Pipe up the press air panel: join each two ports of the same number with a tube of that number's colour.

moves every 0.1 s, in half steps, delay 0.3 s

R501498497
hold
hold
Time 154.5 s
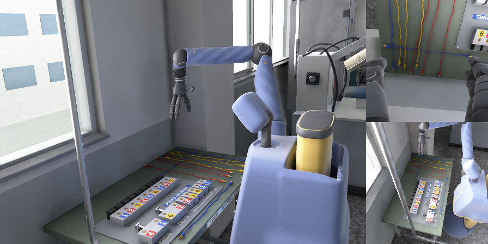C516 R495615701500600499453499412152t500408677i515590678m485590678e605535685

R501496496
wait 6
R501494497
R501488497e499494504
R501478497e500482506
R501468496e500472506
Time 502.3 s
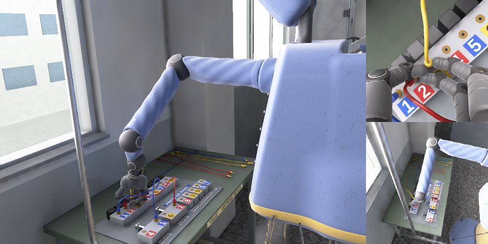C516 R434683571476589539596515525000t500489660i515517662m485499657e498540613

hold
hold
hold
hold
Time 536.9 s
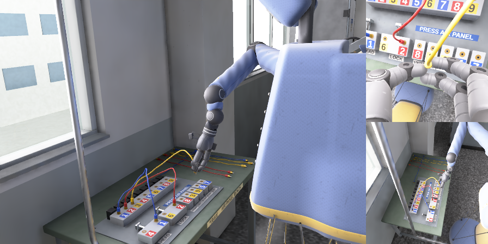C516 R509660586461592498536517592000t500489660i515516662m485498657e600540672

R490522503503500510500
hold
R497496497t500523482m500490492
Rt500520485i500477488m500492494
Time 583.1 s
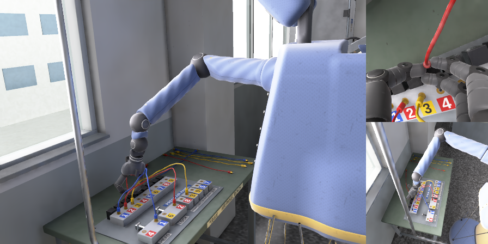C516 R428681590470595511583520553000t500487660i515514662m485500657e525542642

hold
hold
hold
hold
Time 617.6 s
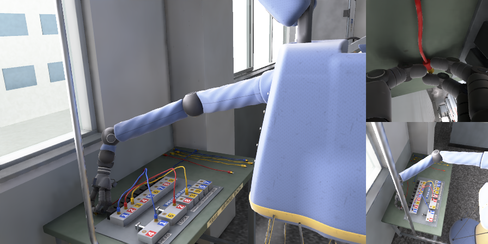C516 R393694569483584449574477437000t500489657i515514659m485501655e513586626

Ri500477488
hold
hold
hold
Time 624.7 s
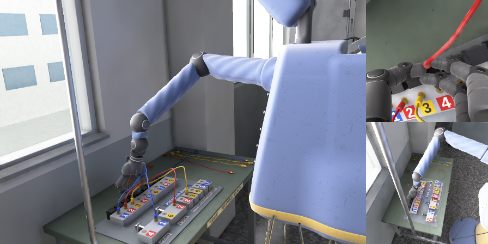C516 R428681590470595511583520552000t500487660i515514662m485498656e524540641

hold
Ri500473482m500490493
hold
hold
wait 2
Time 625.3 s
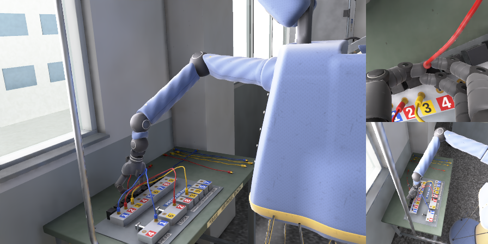C516 R428681590470595511583520552000t500487660i515514662m485498656e524540641

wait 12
R501494497
R501490497
R503486495
R503482495e497488497
R508484493507512502500
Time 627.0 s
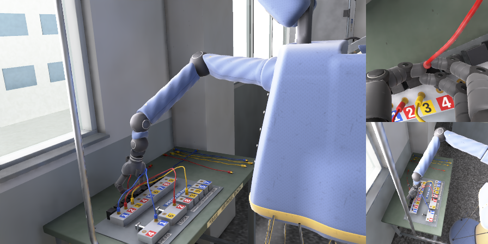C516 R428681590470595511583520552000t500487660i515515662m485497656e524540642

R512486490514526504500t500522484i500474483m500492494
R513488488518534503500t500519488i500476486m500494496
R513486488521536502500t500520487i500475485m500493495
R513488488521530502500t500523482i500476486m500491493
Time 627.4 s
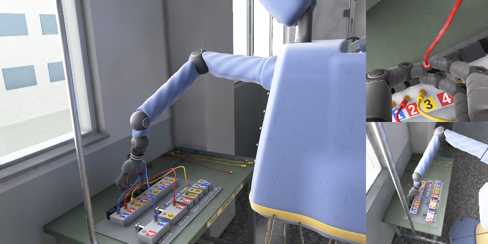C516 R430678589470594518587520545000t500488660i515514662m485497656e521537639

R510488491517524501500t500524481i500475486
R506492494511514501500m500490493
R503496497504506501500t500523482i500475486m500491493
Rt500520485i500477488m500493495
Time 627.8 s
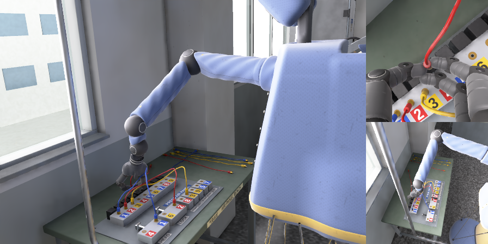C516 R432676588474590536595517527000t500488660i515514662m485498656e510537628

Rt500517488i500480490m500495497
Rt500514490i500482491m500498498
Rt500512492i500484492m500499499
hold
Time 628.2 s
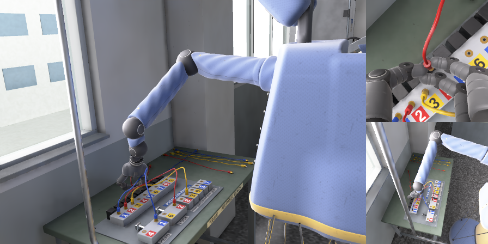C516 R433676588475589538596517524000t500489660i515514662m485498656e509537626

hold
hold
hold
hold
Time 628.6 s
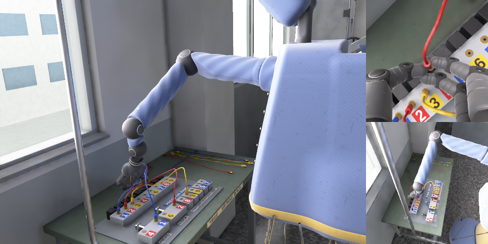C516 R433676588475589538596517525000t500489660i515515663m485498656e509537626

hold
hold
hold
hold
hold
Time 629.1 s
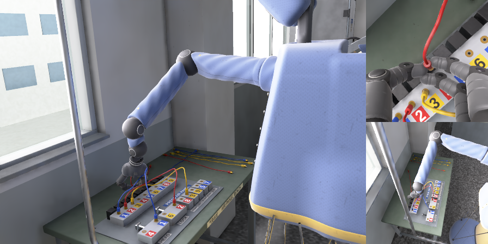C516 R433676588475589538596517524000t500489660i515515663m485498656e509537626

hold
hold
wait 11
R512502486506500506500
R526508475512500513500
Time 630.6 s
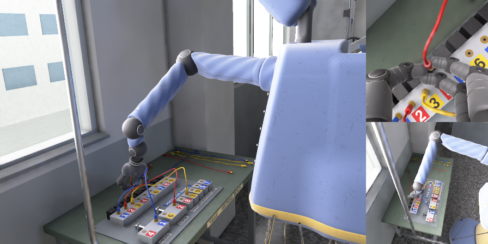C516 R433676588475589538596517524000t500490659i515515663m485499657e509537626

R533514471515500514500t500514491i500481490m500496498
R530516474515498514500t500513491i500482490m500497498e468516464
R519516481511500509500e477514472
R508514491t500512492i500483491m500498498
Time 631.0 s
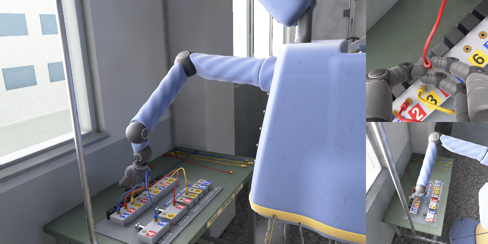C516 R437677584468584544594522526000t500490659i515515663m485499657e505539623

R503510497
hold
Rm500498499
hold
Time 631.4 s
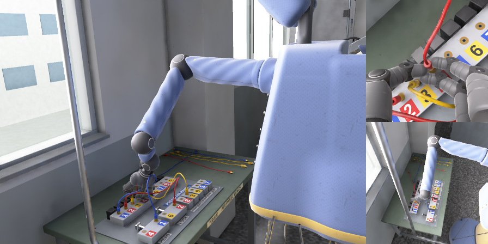C516 R439681582465580548593525527000t500490659i515515663m485499657e502541619

hold
hold
hold
hold
hold
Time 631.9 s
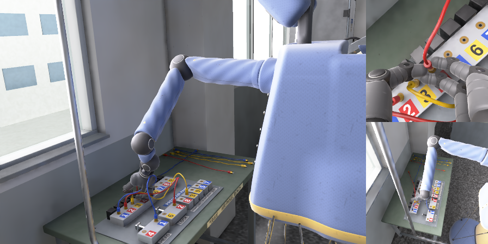C516 R439681582465580548593525527000t500490659i515515663m485499657e501541618

hold
hold
hold
hold
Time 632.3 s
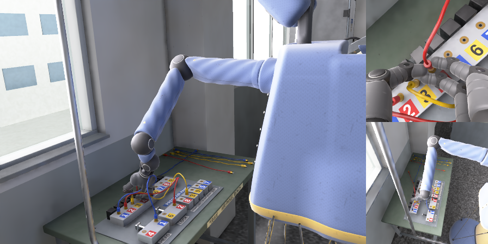C516 R439681582465580548593525527000t500490659i515515664m485499657e502541618

hold
hold
hold
hold
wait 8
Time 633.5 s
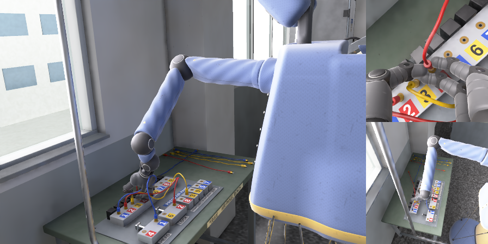C516 R439681582465580548593525527000t500490659i515515664m485499657e502541618

hold
hold
R497496499
R496498499
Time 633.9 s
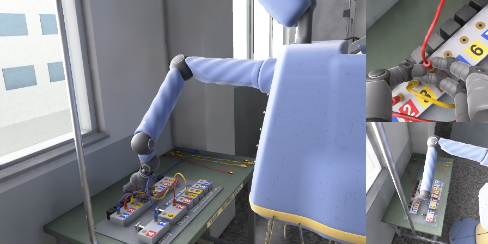C516 R439681582465580548593525527000t500490659i515515664m485499657e502541618

R497500499
R499502498
R501502497
hold
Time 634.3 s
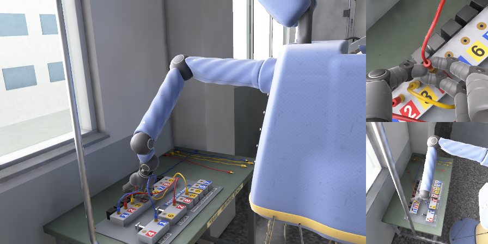C516 R438681583465580548593525527000t500490659i515515664m485499657e501541618

R503502495
Rt500511493
R501504497t500512492m500497498
R501504497t500515490i500480489m500495496
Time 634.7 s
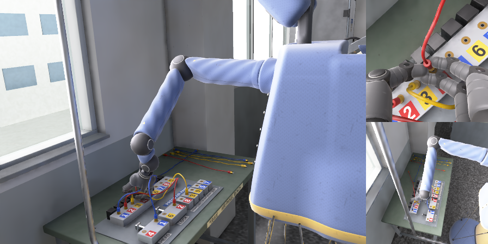C516 R438682583465580548593525527000t500490659i515515663m485499657e501542618

Rt500517488i500479488m500493495
Rt500519487i500477487m500492494
Rt500521485i500475485m500490493
Rt500522483i500473484m500488492
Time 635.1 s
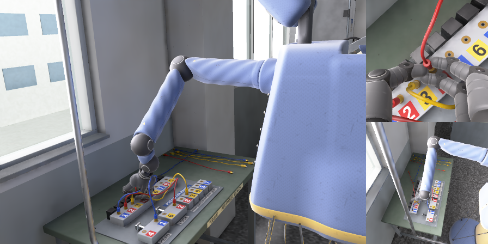C516 R438682583465580548593525527000t500490659i515515663m485499657e501542618

R503502497
R506502494m500489492
R508504493
R510504493
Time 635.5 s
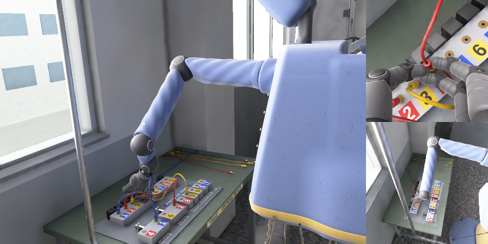C516 R438682583465580548593525527000t500490659i515515663m485498657e501542618

R510504491
R510504491500500500500
R510506491
hold
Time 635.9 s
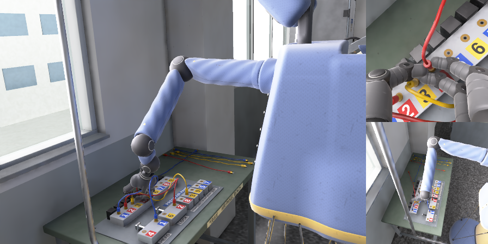C516 R439682582464580548593525527000t500490659i515515663m485498657e501543618

hold
hold
hold
hold
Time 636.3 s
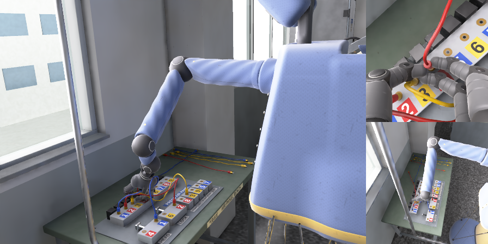C516 R440682581464580548593525528000t500490659i515515663m485498657e501543618

hold
R505504494
R500502494
R501502496
R503502497
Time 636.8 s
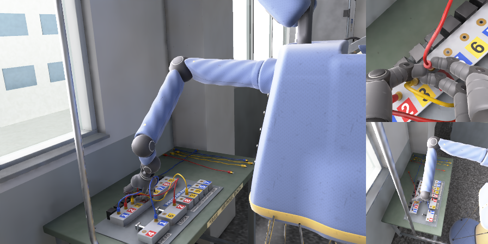C516 R440682581464580548593525528000t500490659i515515663m485498657e501543617

R503504495
hold
hold
R505506494
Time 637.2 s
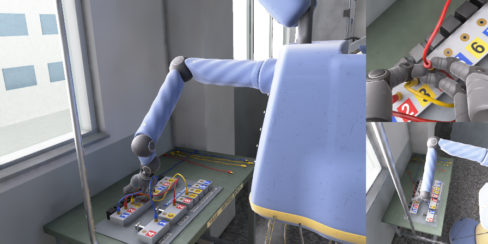C516 R439683582464580548593525528000t500490659i515515663m485498657e501543618

hold
hold
hold
R501502496
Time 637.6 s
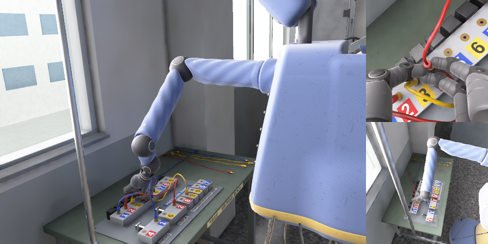C516 R439683582464580548593525528000t500490659i515515663m485498657e501543618

R499498498
R499498498
R497498499
R499500498
hold
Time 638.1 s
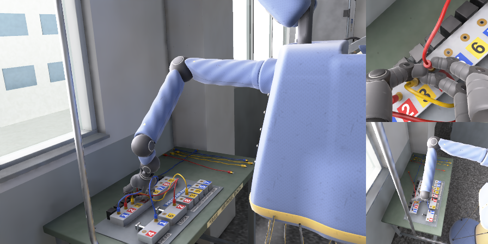C516 R439682582464580548593525527000t500490659i515515663m485498657e501543618

R501504497
hold
R501504497
hold
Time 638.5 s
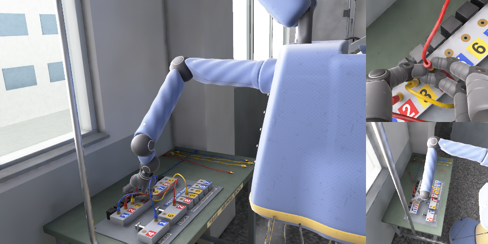C516 R439682582464580548593525527000t500490659i515515663m485498657e501543618

hold
hold
hold
R502502499
